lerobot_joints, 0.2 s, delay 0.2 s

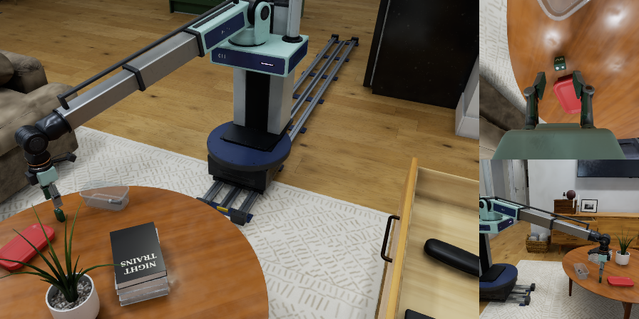R joints 17 79 252 245 0 -79 0, 948 -278 493, 0 0 -100, 29 96 0, 49. Torso joints 416. Camera 1545 657 1333, -74 -34 -59, -42 91 1
{"j1.pos": 17.2, "j2.pos": 78.8, "j3.pos": 252.2, "j4.pos": 245.2, "j5.pos": 0.0, "j6.pos": -78.7, "j7.pos": -0.1, "grip.pos": 51, "t1.pos": 415.8}

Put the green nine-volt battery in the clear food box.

{"j1.pos": 17.2, "j2.pos": 78.0, "j3.pos": 253.5, "j4.pos": 246.5, "j5.pos": 0.1, "j6.pos": -77.9, "j7.pos": -3.5, "grip.pos": 48, "t1.pos": 415.7}
